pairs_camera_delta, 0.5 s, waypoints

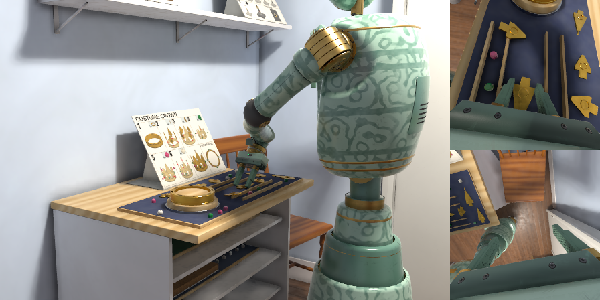R 408 -281 2076, 0 99 17, 54 -14 83, 110. L 63 122 1741, -38 86 -34, -78 -11 61, 43. Base. Camera 438, 0 -99 -17

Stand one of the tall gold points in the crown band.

R: position x=+0 y=+0 z=+0 | L: position x=-14 y=-38 z=-26 rotation rx=+2.4 ry=+16.4 rz=-11.2 grip=-10 | base forward=+0 left=+0 turn_left=+0.0
